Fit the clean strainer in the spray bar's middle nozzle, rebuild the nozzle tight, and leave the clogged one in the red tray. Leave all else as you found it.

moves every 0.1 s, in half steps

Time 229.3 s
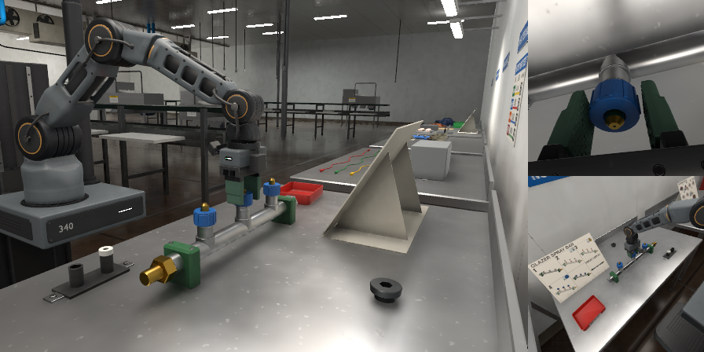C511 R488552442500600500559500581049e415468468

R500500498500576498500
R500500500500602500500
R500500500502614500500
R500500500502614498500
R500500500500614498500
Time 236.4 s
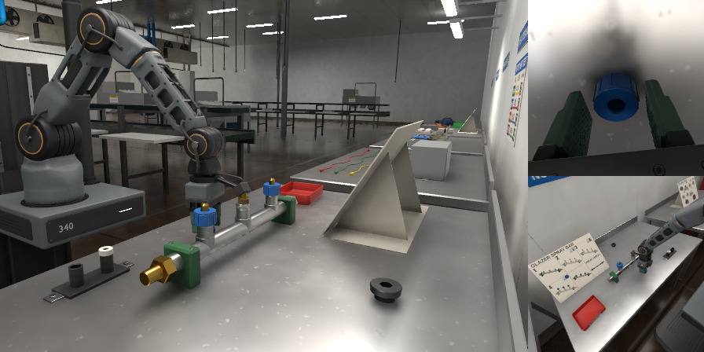C511 R466571455501600500470500405050e409462472

R502420498498502491500
R507404495497502485500
R509396494493502480500
R518396489492502478500
R525406486492502478500
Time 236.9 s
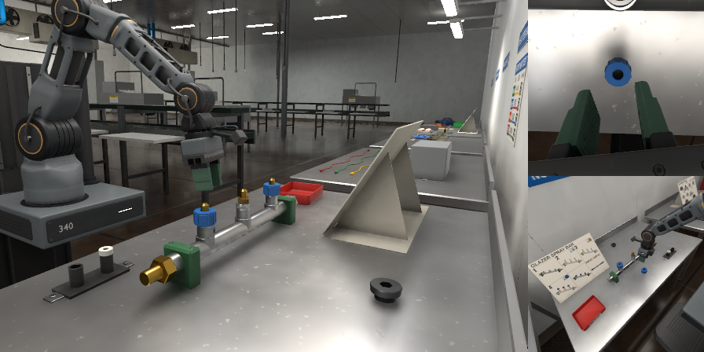C511 R469546453517598494468500405036e394452477

R534428480493502480500
R541454475495502483500
R553480465495502485500
R560498460496502487500
R553510467496500489500
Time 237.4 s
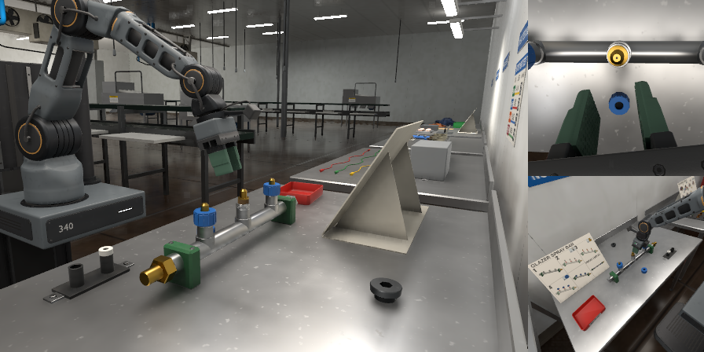C511 R482538445530595490467500406036e394452476

R537514476497500493500
R518510489
hold
hold
R500500500
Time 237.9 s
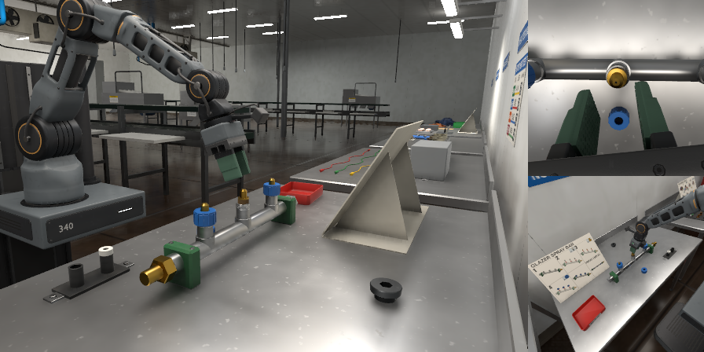C511 R485540443532594489467500406036e398455474

R500502498500500500490
R504512499
R506524499
R509532498
R509534498
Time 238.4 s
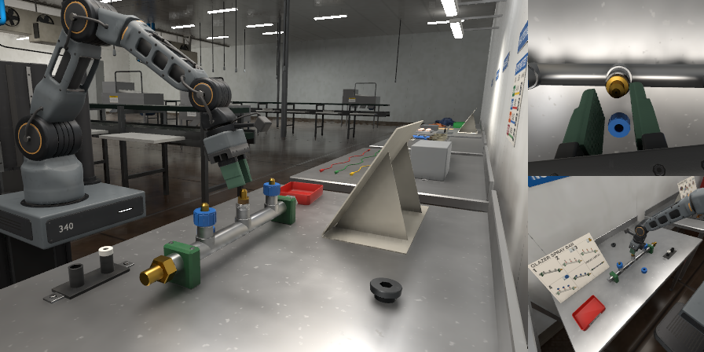C511 R487545443532594489467500406026e401456473

R509530498
R506520499
R502510500
R500502500
hold
R500500500500500498474
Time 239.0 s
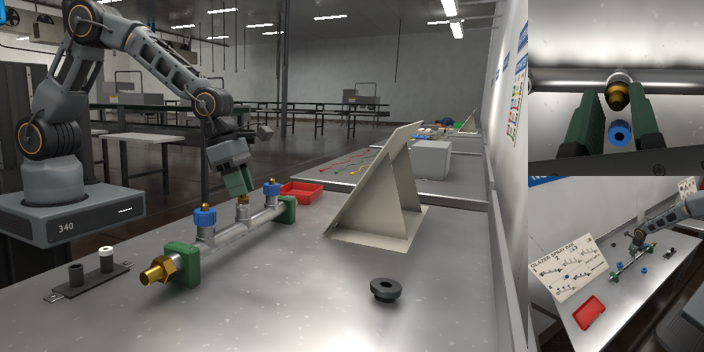C511 R488548442532594489467500406026e403458472

R500500500
R500500500500500500500
hold
hold
hold
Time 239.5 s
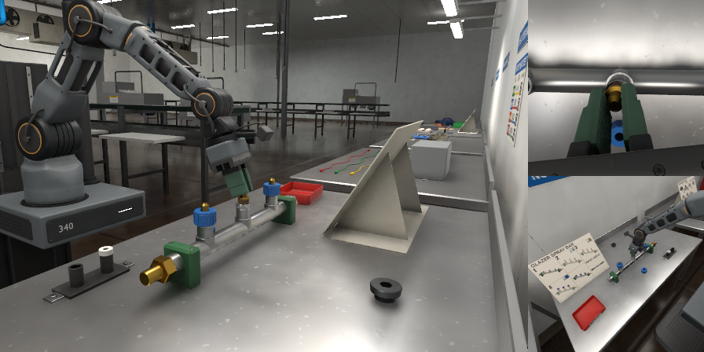C511 R488548442532594489467500406014e403458472

hold
hold
R498482498
R493462495500502500500
R475454481500506500500
R452462465500510500500
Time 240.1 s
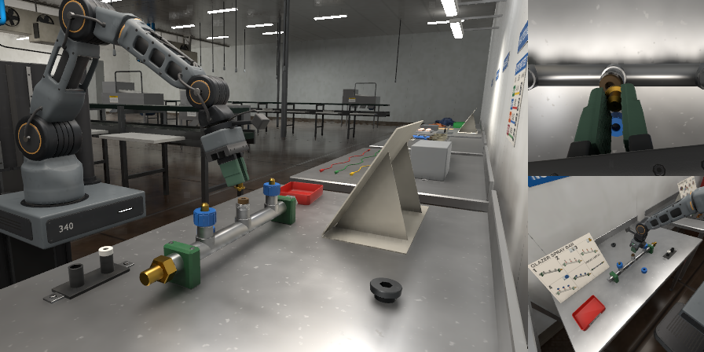C511 R484542440532594488464500407014e400456473

R428478448500516500500
R414490437500520500500
R407498432500522500500
R407500430500524502500
R405500431500526502500
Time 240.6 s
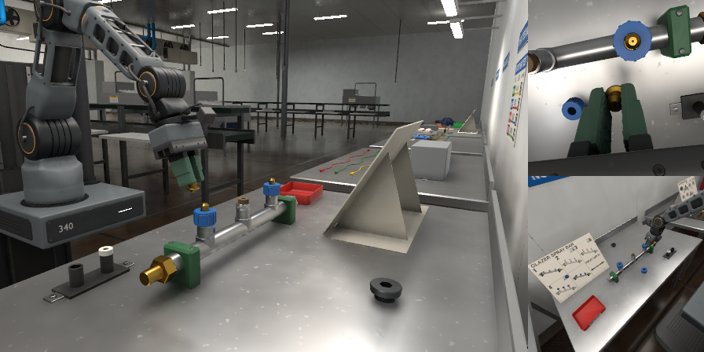C511 R462540424529594482447501415014e387450472

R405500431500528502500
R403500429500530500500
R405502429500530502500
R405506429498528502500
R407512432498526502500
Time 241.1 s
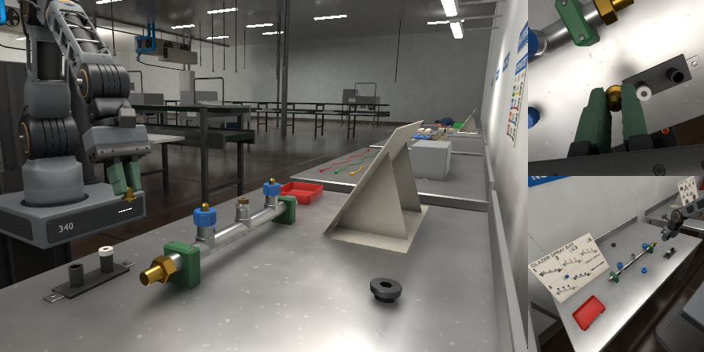C511 R437540406524594475428500431014e378448471

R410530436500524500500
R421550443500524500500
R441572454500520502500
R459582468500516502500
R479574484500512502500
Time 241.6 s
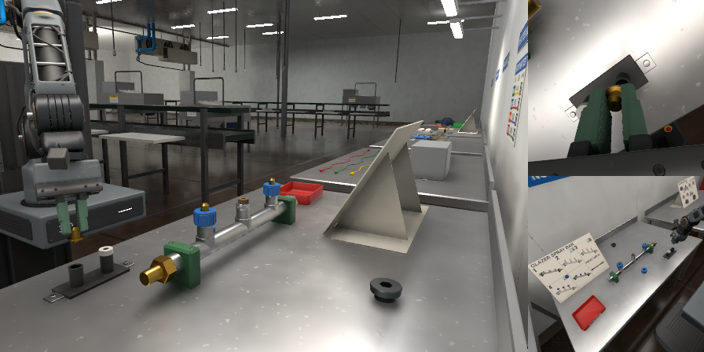C511 R421556394519594472417500445014e378450462

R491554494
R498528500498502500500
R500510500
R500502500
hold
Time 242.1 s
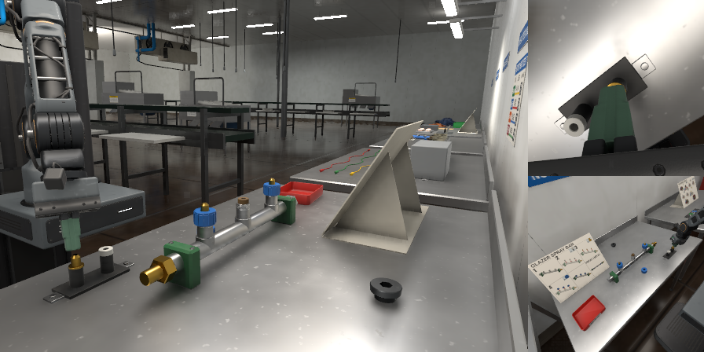C511 R421561394518594471416500447000e381453458

hold
R500480500500500500540
R502458502500498500540
R511434508500492500540
R521422516500488500540
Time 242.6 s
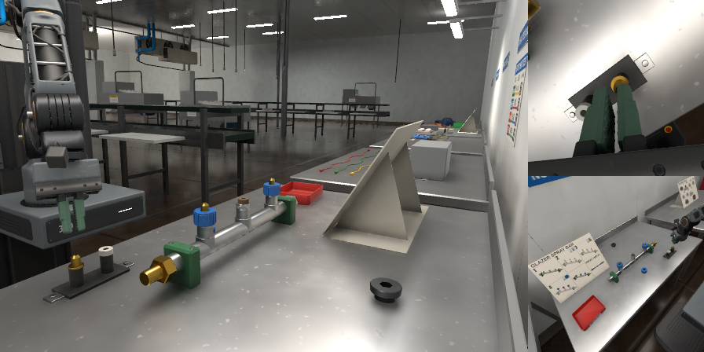C511 R422551395519594472417500444012e378450462

R541424530500484500535
R561438546500482500500
R575462557500478498500
R584480562498476498500
R586492565498474498500
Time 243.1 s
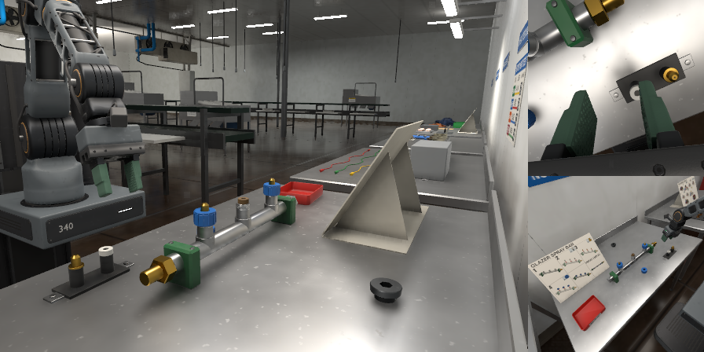C511 R439539408525593475429500429042e376447471

R589498568500472498500
R587500567500472498500
R587500567500472498500
R587502567500472498500
R589502568500474498500
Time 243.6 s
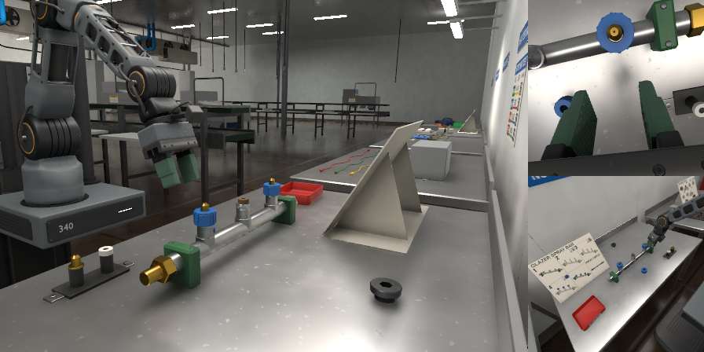C511 R462539425531593481449500414042e384449473

R589502568500476498500
R587504567500478498500
R580514562500480498500
R573524556500484498500
R553530541500488498500
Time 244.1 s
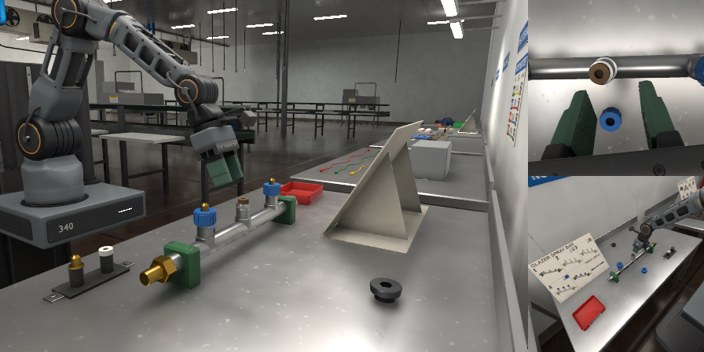C511 R483542441535593487464500407042e395453474

R532528524500492498500
R515518509
hold
R500502500500500500500
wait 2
R504514499500500500492
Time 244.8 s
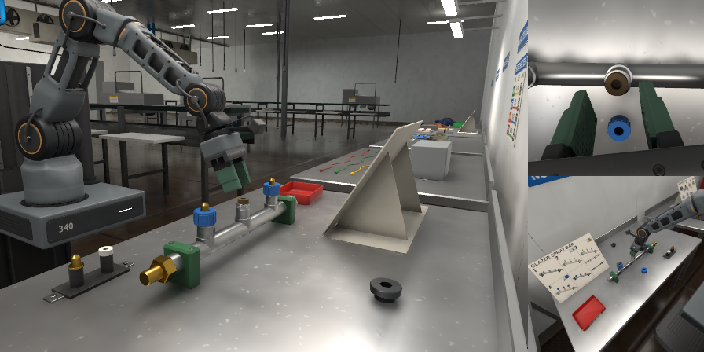C511 R485546443535593488467500406042e400455474

R511528496
R513534496
R509526496
R504514499
hold
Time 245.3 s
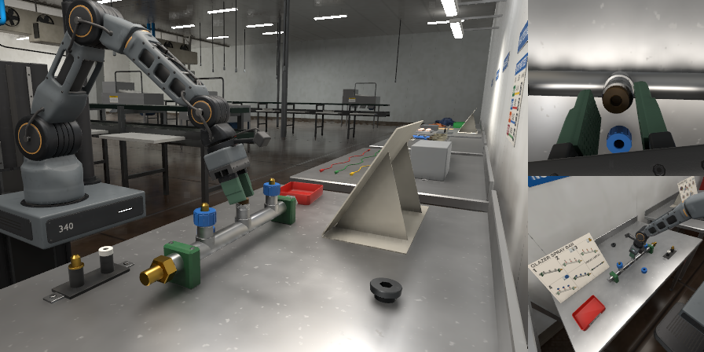C511 R487552442535593488467500406034e404458472

hold
R500498500500500500466
hold
R500500500
R500502500
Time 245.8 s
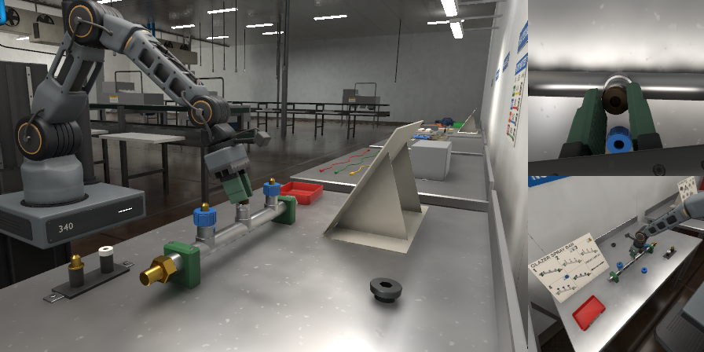C511 R487552442535593487467500406022e404458472

hold
hold
R500484500
R500466500
R500448502
R501442504500498500500
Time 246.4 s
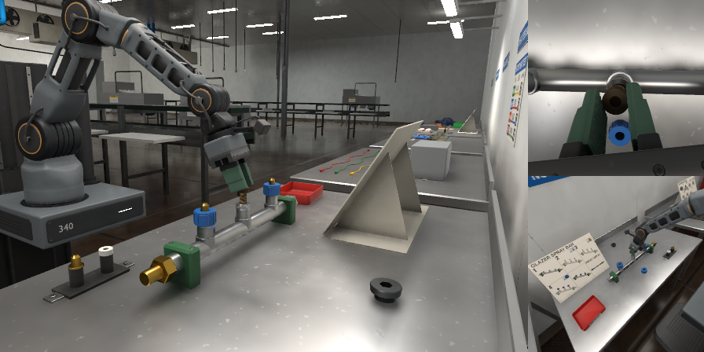C511 R487544443535593488467500406022e401456473

R507438518500496500500
R513438537500492500500
R525452564500490500500
R533472585500488500500
R537490598500486500500
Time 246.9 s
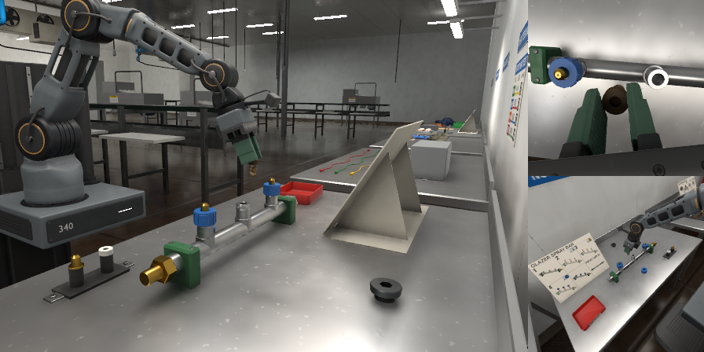C511 R493533457536593490475500403022e398454478

R538498603500484500500
R538500603502482500500
R538500603502480500500
R537500605500480500500
R537500605500480500500
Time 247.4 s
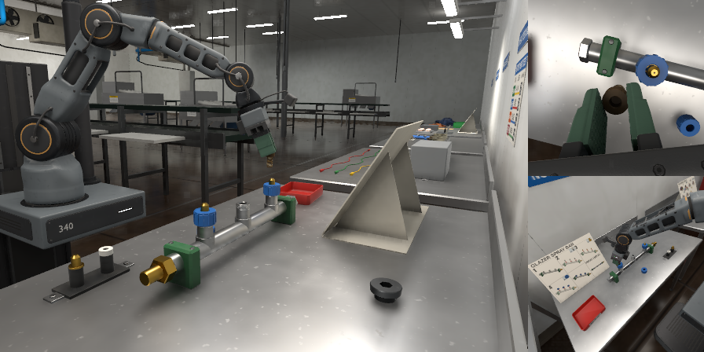C511 R503532484537593496491499400022e404457486

R538500603500480498500
R538500603502480498500
R536500602502480500500
R536500602500480500500
R538502603500480500500
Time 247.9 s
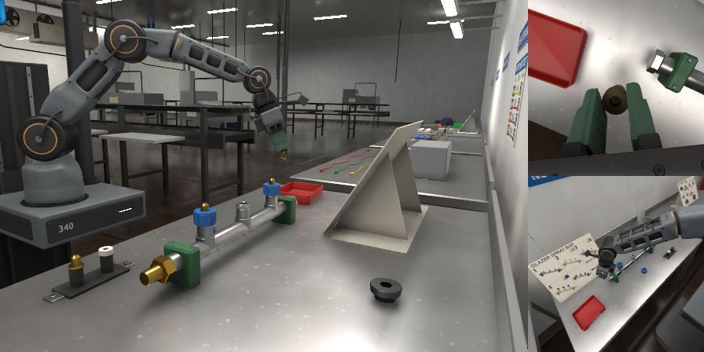C511 R513532511537593503509500400022e413464495

R536506602500480498500
R536516600500480498500
R535528596500482498500
R532548587502484500500
R526566576502486500500
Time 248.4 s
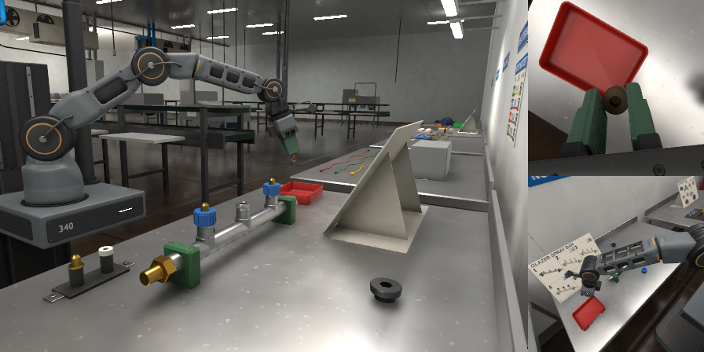C511 R522540536536593509525500403022e424478505

R520580557500486500500
R514584535500488498500
R507572516
R503550505502496498500
R500524502500498500500
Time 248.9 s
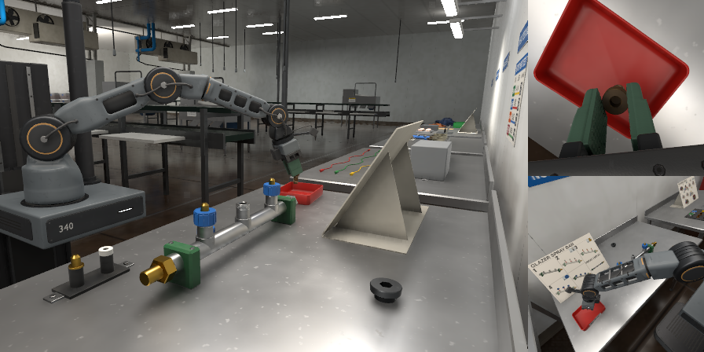C511 R525557543536593512533500405022e429490510

hold
hold
hold
R500518498
R500536498
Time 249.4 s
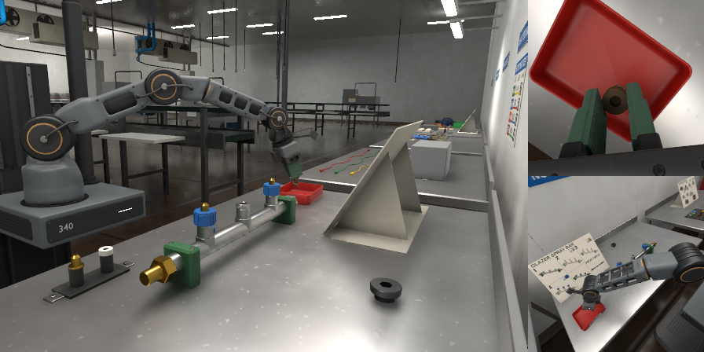C511 R525560543535593512532500405022e430491510

R500546500
R500540500
R498532500
R500522500500500500513
R500512500
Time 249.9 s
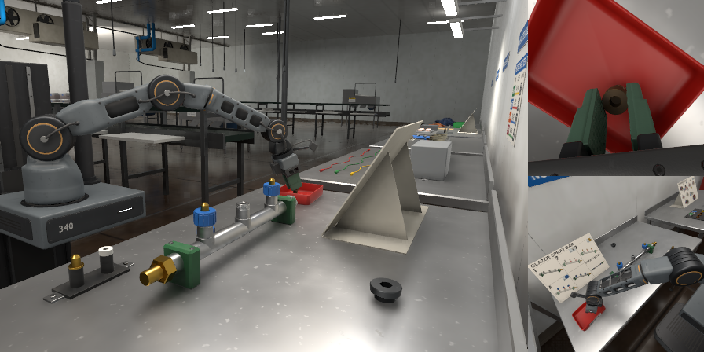C511 R525569543535593512532500405022e431495511

hold
hold
hold
hold
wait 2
R500480500
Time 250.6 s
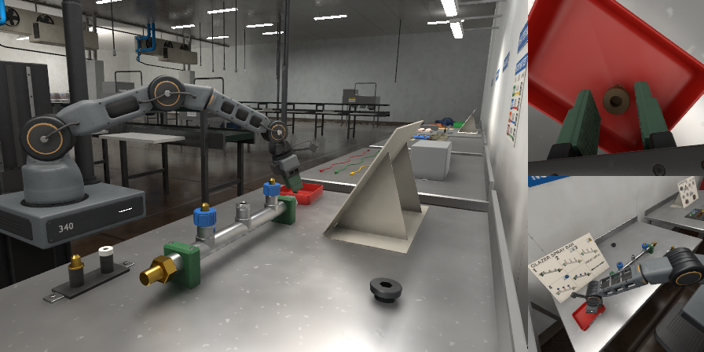C511 R525569543535593512532500405035e431495511

R498458498500500500509
R490438486500504500500
R481434472500508500500
R464446451500512500500
R452466432500516500500
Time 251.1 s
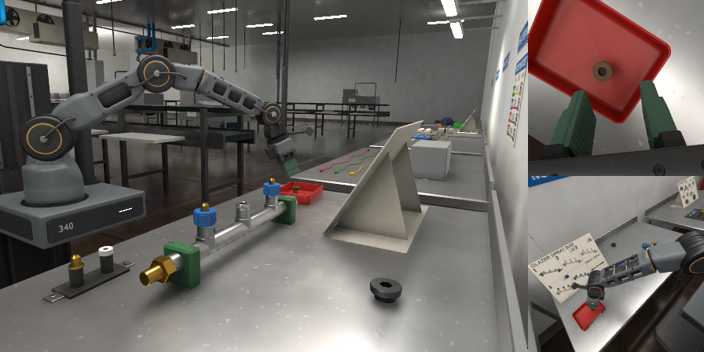C511 R519555535536593510526500404044e426483508

R442484416502518500500
R437494411502518502500
R436500409500520502500
R437500411500522502500
R437500411500524502500
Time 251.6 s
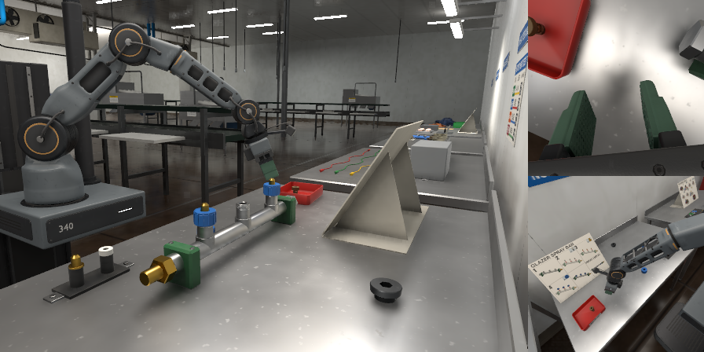C511 R503553513537593504508501400044e414465498

R436500409500524502500
R436500409500526502500
R436502409500526502500
R436502409500526502500
R436500409500528502500
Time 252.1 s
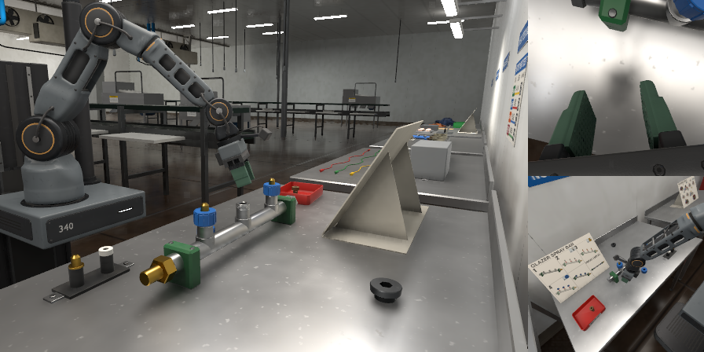C511 R485554489536593496485501401044e402456489

R438500409500528502500
R438500409500528502500
R436500409500528502500
R436500409500528502500
R436500409500528502500
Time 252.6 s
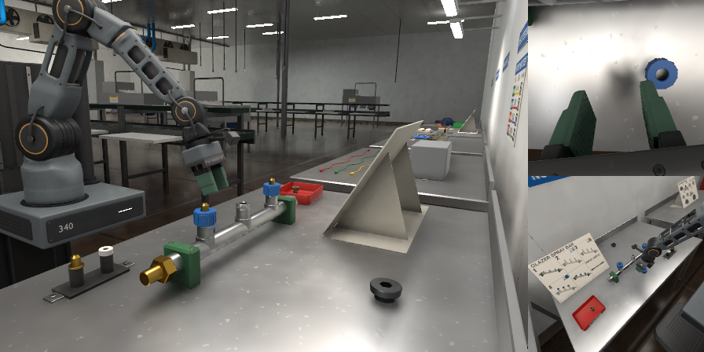C511 R468554466533594488461501408044e391450483

R436500409500528502500
R436500409498526502500
R436500407498526502500
R436500407500524502500
R434498406500524502500
